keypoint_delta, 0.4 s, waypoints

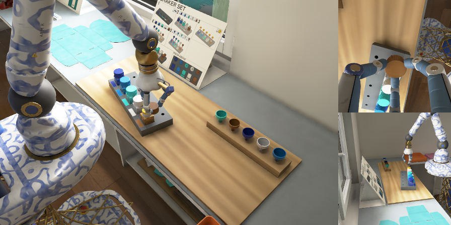R -70 652 718, 2 100 0, -96 2 -26, 33, tips 0 -23 146, 23 14 146, -20 13 145. Base. Camera 798, -2 69 72, 100 2 0

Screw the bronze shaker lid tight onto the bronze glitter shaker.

R476509524481501505513499500t500527485i466477476m534481476 B500500500
